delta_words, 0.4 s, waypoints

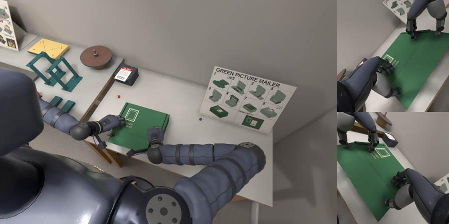R -48 797 319, -2 99 14, -13 -14 98, 53, tips 14 12 125, 20 79 126, 4 79 125, -13 82 122, -28 84 109. L -226 799 372, 10 99 12, -66 16 -73, 55, tips 15 -12 124, 19 -82 125, 4 -82 124, -13 -85 122, -28 -86 109. Base. Camera 885, 4 85 52, 100 -4 0

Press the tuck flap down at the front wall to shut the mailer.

R down 19 away 2 tipaway 12 tipleft 2 open 7t500501500i502505500m501508502r500500500l500500500 L right 2 down 18 away 3 tipaway 8 tipright 8 open 1t500499500i502500500m500499501r500500500 B500500500
